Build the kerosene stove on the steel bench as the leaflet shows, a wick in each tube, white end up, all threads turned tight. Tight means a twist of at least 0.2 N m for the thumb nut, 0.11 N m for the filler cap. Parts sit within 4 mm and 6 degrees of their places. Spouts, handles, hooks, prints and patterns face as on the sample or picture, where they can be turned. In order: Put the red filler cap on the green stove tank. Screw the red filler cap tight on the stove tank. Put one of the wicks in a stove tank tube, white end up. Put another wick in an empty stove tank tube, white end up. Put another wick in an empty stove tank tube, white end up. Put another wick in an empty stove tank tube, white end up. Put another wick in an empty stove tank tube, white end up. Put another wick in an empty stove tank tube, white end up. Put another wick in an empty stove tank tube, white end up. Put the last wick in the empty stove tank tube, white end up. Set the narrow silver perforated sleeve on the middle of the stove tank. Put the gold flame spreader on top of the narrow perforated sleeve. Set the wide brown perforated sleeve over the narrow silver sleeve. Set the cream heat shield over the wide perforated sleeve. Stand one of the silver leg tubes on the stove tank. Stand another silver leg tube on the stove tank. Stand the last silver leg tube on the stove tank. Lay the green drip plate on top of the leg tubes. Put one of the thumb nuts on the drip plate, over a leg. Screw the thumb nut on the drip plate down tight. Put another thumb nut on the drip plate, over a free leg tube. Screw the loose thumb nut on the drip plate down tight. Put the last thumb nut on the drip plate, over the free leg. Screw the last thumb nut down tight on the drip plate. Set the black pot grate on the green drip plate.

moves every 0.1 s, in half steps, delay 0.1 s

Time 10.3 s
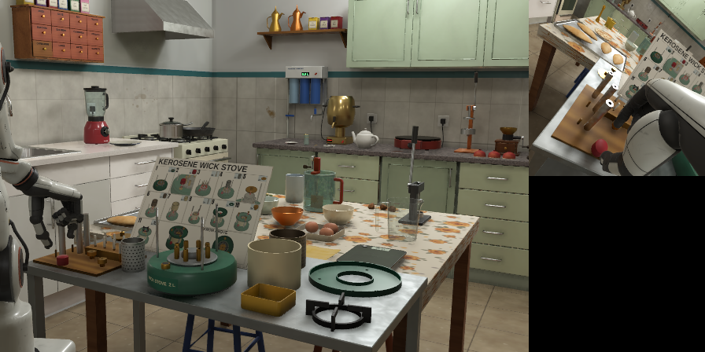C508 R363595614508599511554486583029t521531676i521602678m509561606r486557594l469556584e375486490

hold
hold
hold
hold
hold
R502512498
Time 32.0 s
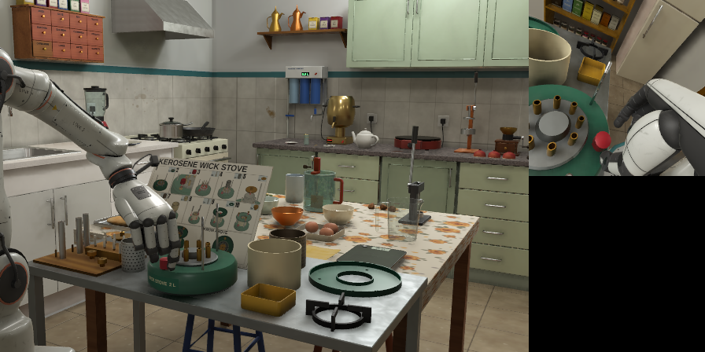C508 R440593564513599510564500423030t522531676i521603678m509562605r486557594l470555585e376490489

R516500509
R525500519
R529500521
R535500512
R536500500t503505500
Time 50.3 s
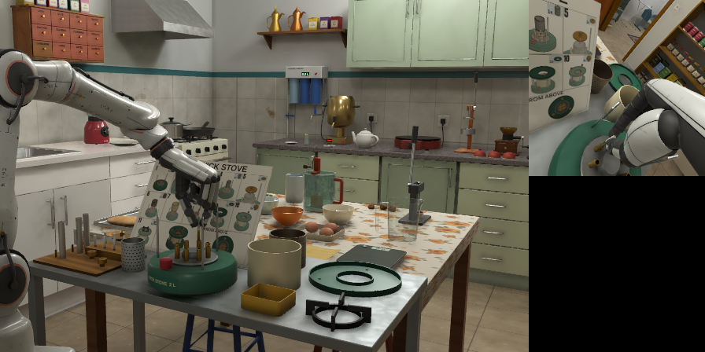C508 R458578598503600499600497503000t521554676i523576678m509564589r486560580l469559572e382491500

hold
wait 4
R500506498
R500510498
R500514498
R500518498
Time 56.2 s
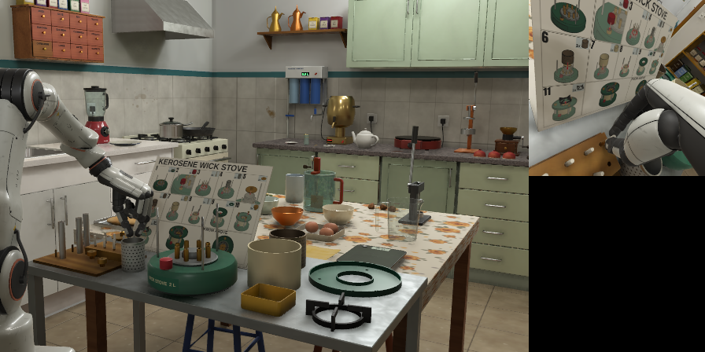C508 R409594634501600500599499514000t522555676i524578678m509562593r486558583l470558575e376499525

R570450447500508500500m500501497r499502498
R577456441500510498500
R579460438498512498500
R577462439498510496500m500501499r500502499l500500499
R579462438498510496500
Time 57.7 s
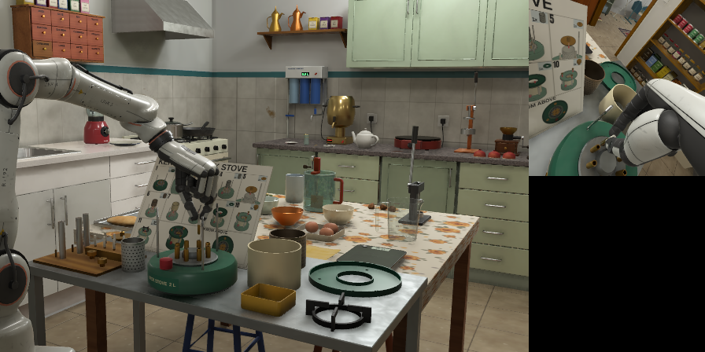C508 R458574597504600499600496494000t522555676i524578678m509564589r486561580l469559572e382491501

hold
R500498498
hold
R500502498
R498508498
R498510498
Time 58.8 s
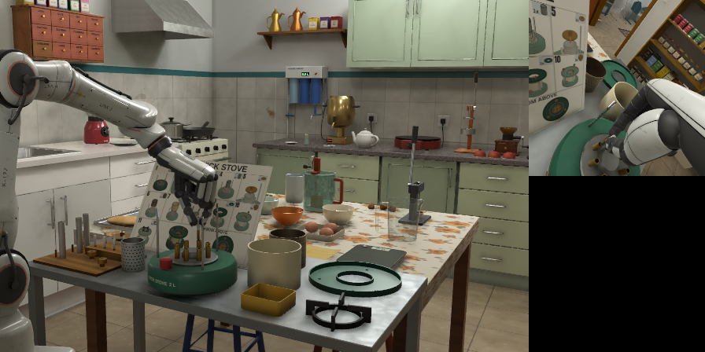C508 R458578597504600499600496494000t522555676i524578678m509564589r486561580l469559572e382491501

R500506498
R500506498
R500508498
R500510498
R500512498
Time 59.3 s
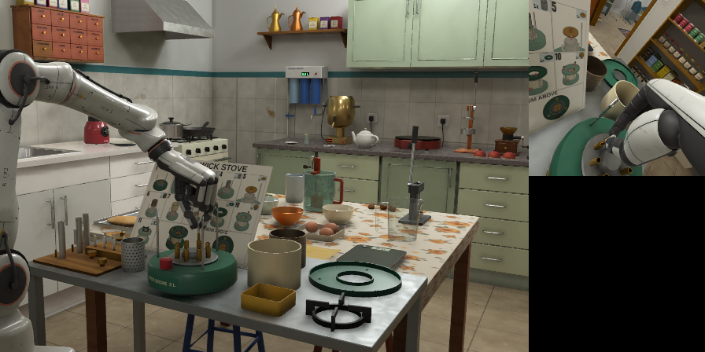C508 R458579597504600499600496494000t522556676i524578678m509564589r486561580l469559572e382491501

R498514498
R500496500
R500490500
hold
hold
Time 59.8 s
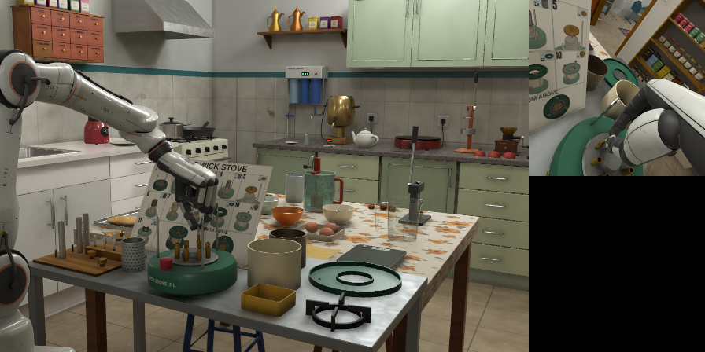C508 R458580597504600499600496494000t522556676i524578678m509564589r486561580l469559572e382491501

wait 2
R498498498
R498502498
R500508498
R500512498
R500516498
R498516498
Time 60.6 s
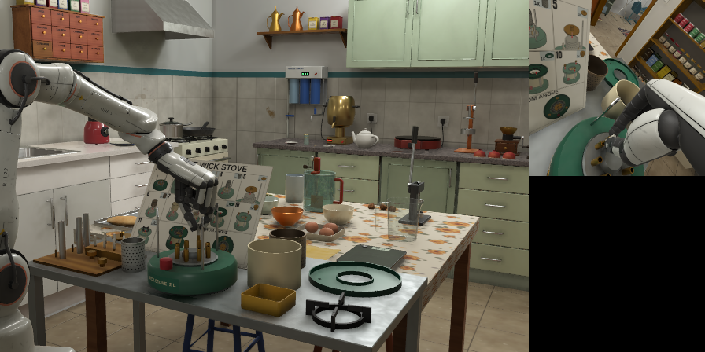C508 R458581597504600499600496494000t522556676i524578678m509564589r486561580l469559572e382491502

R498516498
R498516498
R500518498
R500518498
R500516498
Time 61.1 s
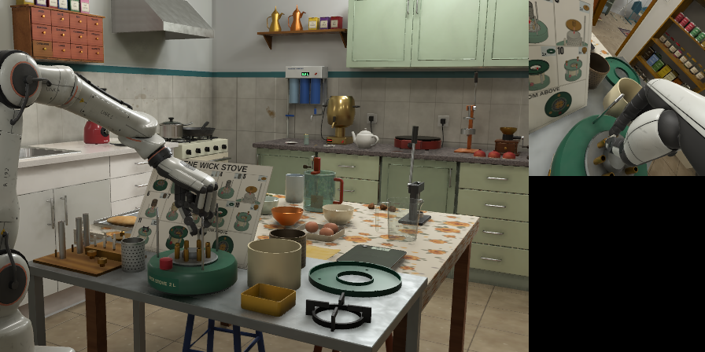C508 R458584597504600499600496494000t522556676i524578678m509564589r486561580l469559572e382492502

R498514498
hold
hold
R500510498t502513496i501487496
Rt501506498i501494498
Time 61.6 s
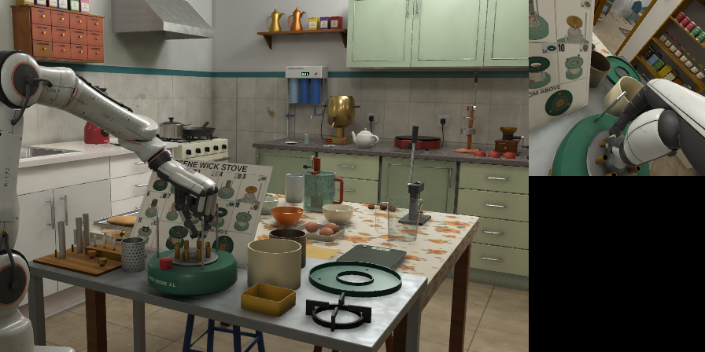C508 R458585597504600499600496494000t522556676i523578678m509564589r486561580l469559572e383492503

R500508496t500499500i501500500
R498502496i500501500
R498482498t500498500i500502500
R494458502t500498500i499502500
R469450521500496500500t501496500i500503500
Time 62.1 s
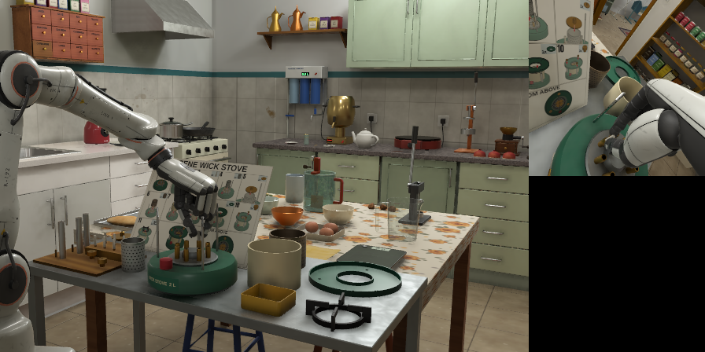C508 R457581597504600499600496494000t522553676i524581678m509564589r486561580l469559572e382491502

R440462543500490500500t500496500i499503500m500500503r500499502l500499502
R422484555500482500500i499503500m500498507r500497505l501498505
R417504560498474502500t499498500m500496508r500495507l501497508
R417516562498470504500m500500507r500498508l501499506
R417522562500470504500m500501506l501500503
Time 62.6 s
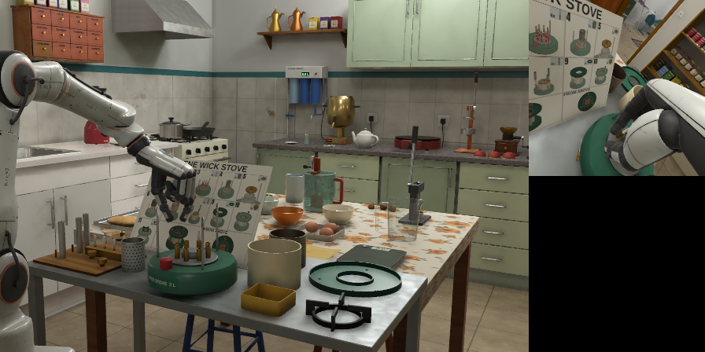C508 R438578611504600498599496512003t522549676i523585678m509561597r486557587l469556579e380492504

R415524562502470504500t500499501m499501506r500501505l501500502
R417524562502468504500m499500503r500500503l500500502
R417524560502468504500m500500503r500500503l500500502
R417524560502470504500m500500503l500500502
R417526562502470504500
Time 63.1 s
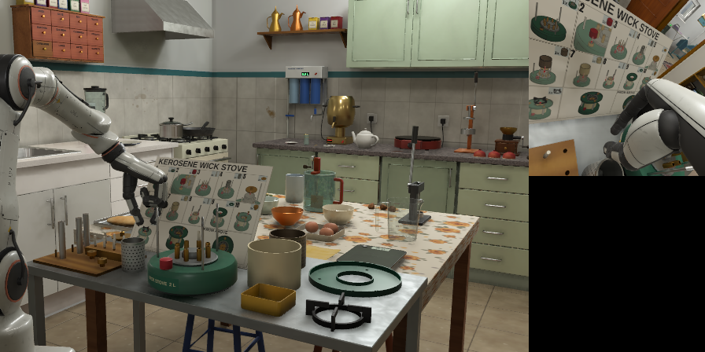C508 R417584626502600499593498537004t521548677i522585678m509562603r486558593l469556582e378493509

R421532560502472504500l501499502
R438542545502482504500
R457550530
R477548515
R492538504
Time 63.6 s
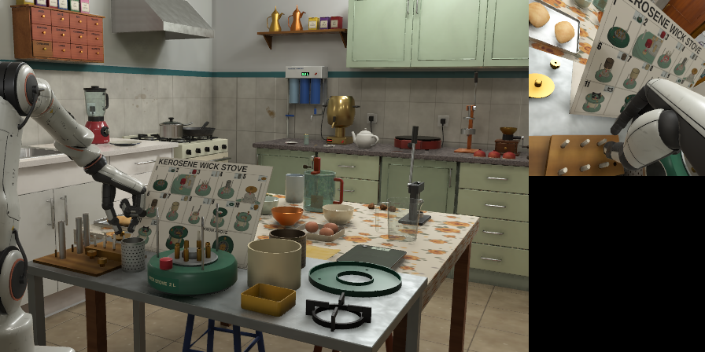C508 R400596639501600499586500552004t522548677i522585678m509562605r486558593l470555584e375496520

R502520498
hold
hold
hold
R502502500t500504500i500497500
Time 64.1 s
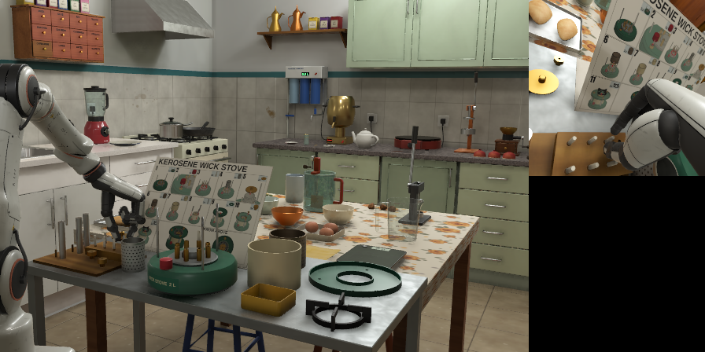C508 R400599639500600500586500552004t522548677i522585678m509562605r486558593l470555584e375496520

R502504500t500507500i500495500
R502504498i501494500
Rt500506500i501494500
R502498498
Rt500507498i500494498m500500499r500500499l500500499
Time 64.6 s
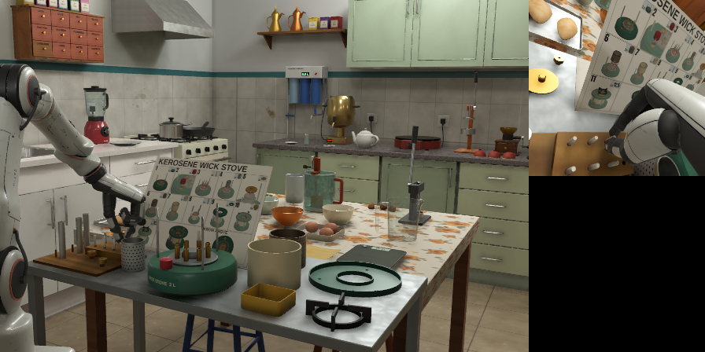C508 R400600639500600500586500552000t521554678i523579679m509562605r486558593l470555584e375497521

R500496498t501513495i502488495m500500495r500500496l501501496
R500482498t502517493i503484493
R502462496m500500495r500500496l501501496
R509440488500498500500t502517494i503483494m500500496r500500496l501501497
R519426475500494500500m500500496r500500496l501501497
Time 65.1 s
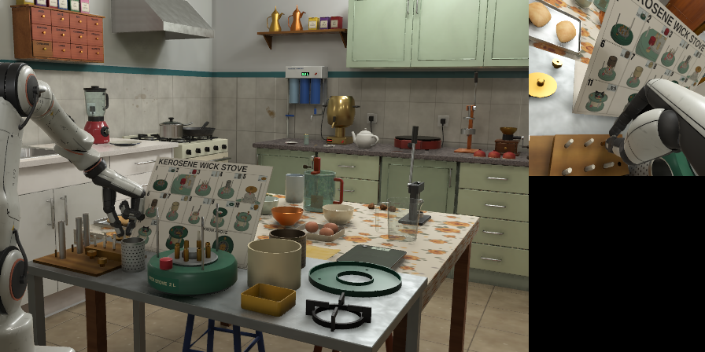C508 R401593638500600500585500552000t522556676i524578678m509562598r486558588l470557579e376495518

R532424459500486500500m500500496r500501496l500501497
R544432446500474500500m500500496r500501496l500501497
R549440438500468500500m500500496r499501496l500501497
R549444436502466500500m500500496r499501496l500501497
R549448436502466500500m500501496
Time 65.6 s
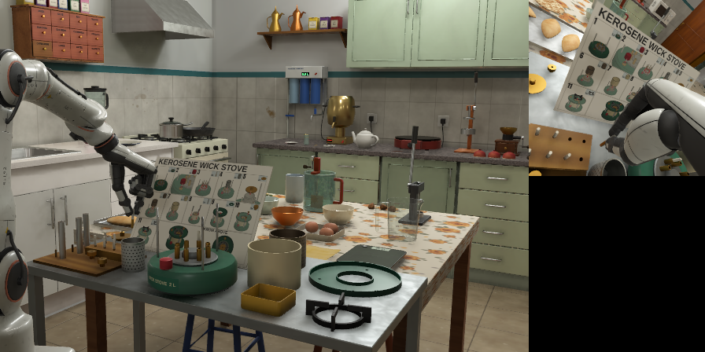C508 R411576626500600500573499568000t522556676i524578678m509563593r486559582l470558574e377491501

R551450436500466498500r500502498l500501498
R551452438500466498500
R549452438500466498500
R547454438500466500500
R547454440500466500500
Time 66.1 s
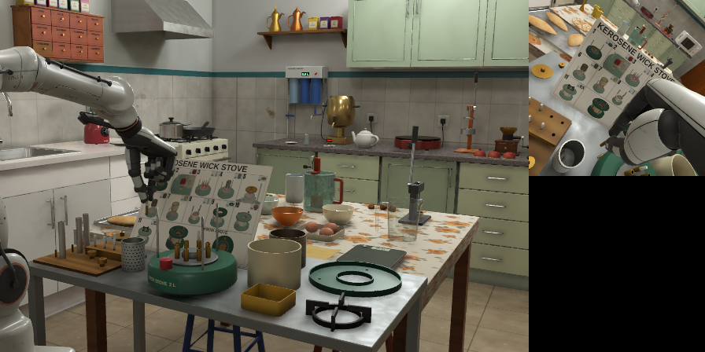C508 R424563610501600502548498588000t522556676i524578678m509564590r486560580l469560572e374490482

R549454440500466498500
R549454440498466498500
R551460436498466500500
R555468432498466500500
R551504436498472500500
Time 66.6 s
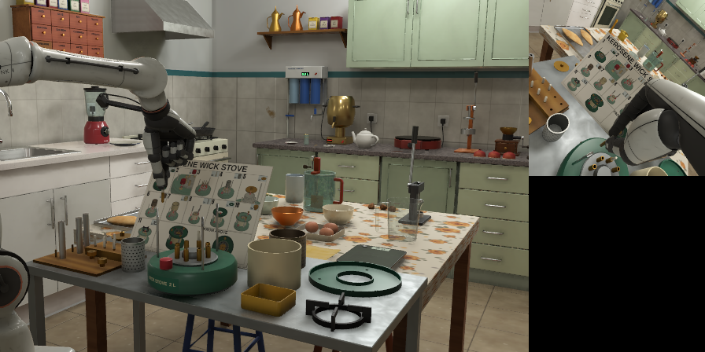C508 R440551591501600504514496599000t522556676i524578678m509564589r486560580l469560572e368491479

R546544444498482500500t503516495r499501499
R532582461496492502500
R515594481
R504586494
R500562498
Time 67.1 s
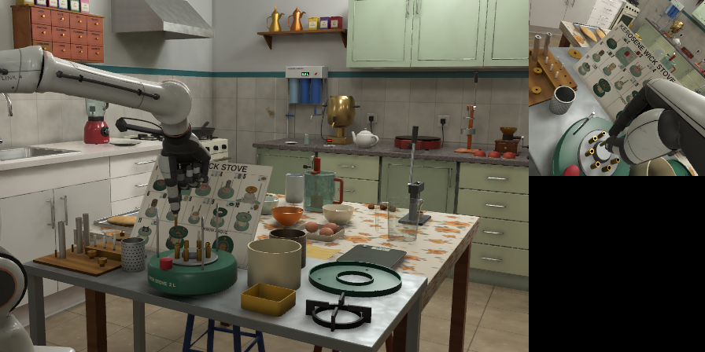C508 R447569582500600503506497600000t522556677i524578678m509564589r485561579l469560572e370490482

R498534500
hold
hold
hold
hold
hold
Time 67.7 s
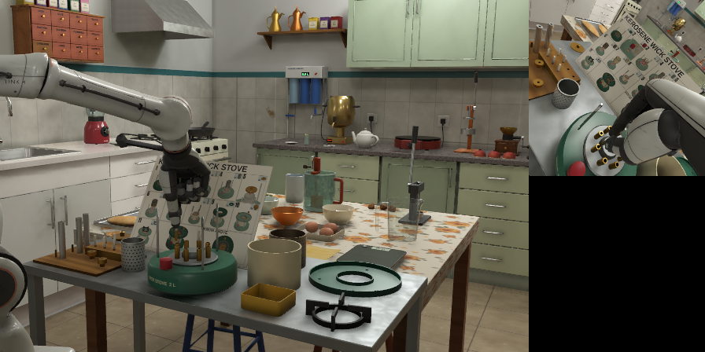C508 R447573582500600503506497600000t522556677i524578678m509564589r485561579l469560572e371490483

R498500500
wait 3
R500502500
R502508502
R502510502
R502510500t504517494
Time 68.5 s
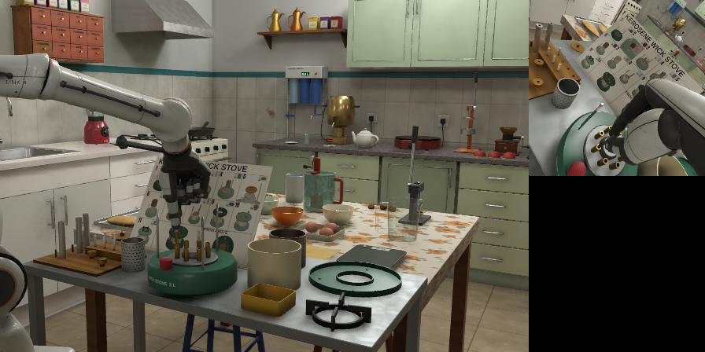C508 R447575583500600503506497600000t522556677i524578678m509564589r485561579l469560572e371490483

R502510500
R502512500
R500512500
R498510500
R498510500
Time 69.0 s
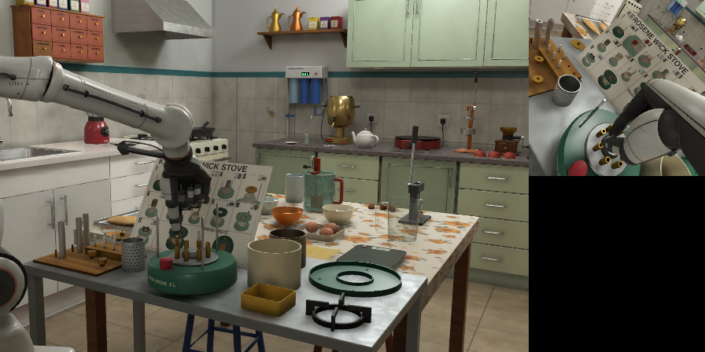C508 R447578583500600503506497600000t523556677i524578678m509564589r485561579l469560572e372490484

R500510500
R500512500
R500514498
R500514498
R500514500
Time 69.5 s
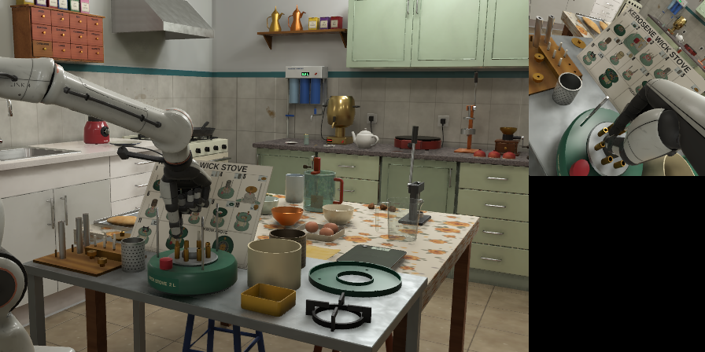C508 R447581583500600503506497600000t523556676i524578678m509564589r485561579l469560572e373490484

R500514500
R500514500
R500516498
R500516498
R500516500
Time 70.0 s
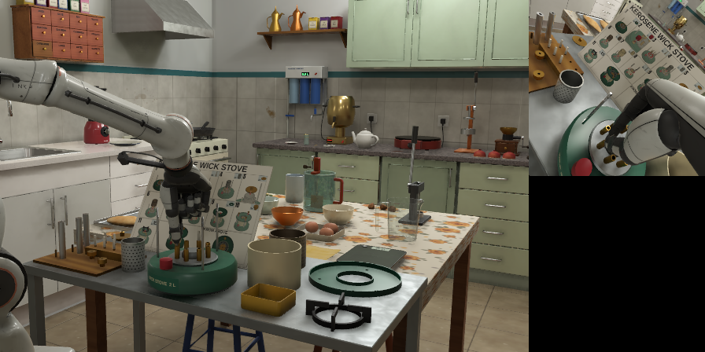C508 R447584583500600503506497600000t523556677i524578678m509564589r485561579l469560572e373490485

R498514500
R498512500
R500508500
R500500500
hold
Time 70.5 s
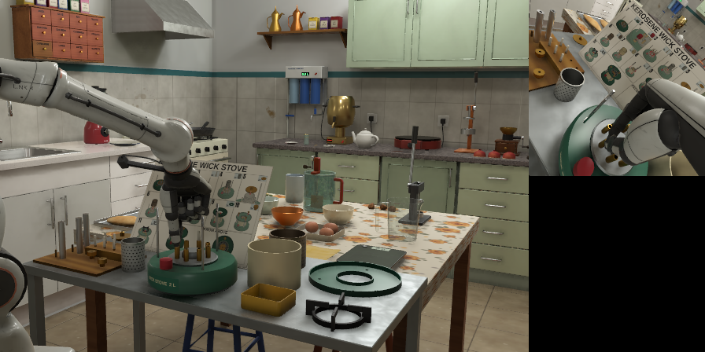C508 R447585583500600503506497600000t523556677i524578678m509564589r485561579l469560572e373490485

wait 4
Rt502509497i501491497
R500502500t500501500i500499500
R500500500t500499500i500501500
R500494500t500499500i500502500
R500474500t500498500i500502500
R500450500i500502500
R498420500t500494500i499505500m500500503r500499502l500499502
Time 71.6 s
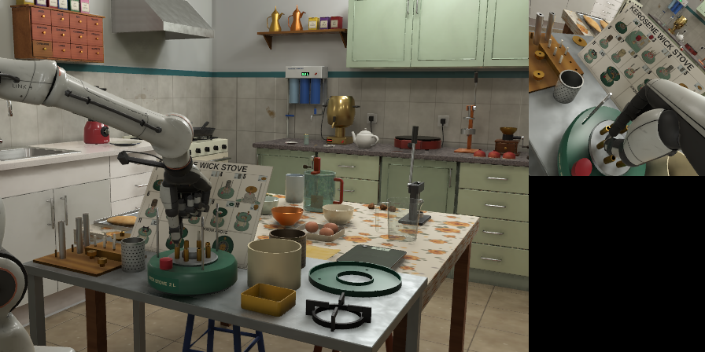C508 R447581583500600503506497600000t523553677i524581679m509564589r485561579l469560572e373490484

R492402506t499495500m500500506r500497509l501497507
R477404519i498503500m500496508r500499507l501498505
R460420536500502500500m500499509r500499504l501498508
R440454555500506500500m500501506r500500503l501499506
R429490567498510502500m500501506l501499505
